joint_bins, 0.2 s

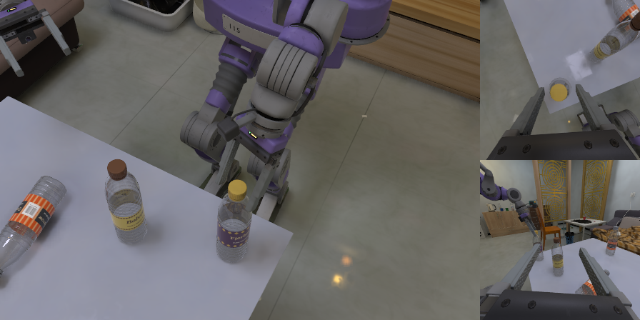R joints 38 41 148 91 99 88, 419 -269 295, 47 88 -7, 87 -48 -13, 80. L joints 1 15 129 8 60 158, 454 156 215, 33 -11 -94, -32 -95 0, 64. Torso joints 179. Camera 876 329 884, -57 -23 -79, -45 89 6

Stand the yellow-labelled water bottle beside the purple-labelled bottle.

128 128 128 128 128 128 255 128 126 127 128 128 128 203 128
